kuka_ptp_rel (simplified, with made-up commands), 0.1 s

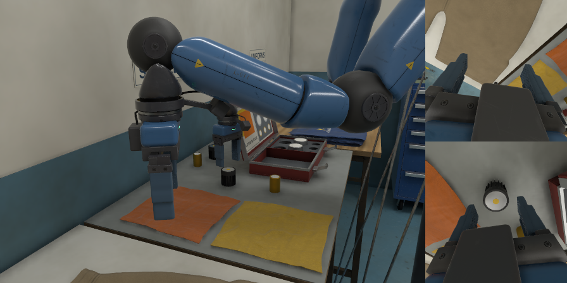R joints 12 3 96 0 -99 35, 448 -295 89, 0 0 -100, -73 -68 0, 70. L joints 5 30 83 0 -114 -5, 600 260 233, 0 0 -100, 0 -100 0, 94. Torso joints 793. Base. Camera 550 738 457, -5 -96 -28, -100 6 -3

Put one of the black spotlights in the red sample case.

R: PTP_REL {A1 -0.07, A2 -0.10, A3 -0.90, A4 0.00, A5 1.00, A6 0.07}
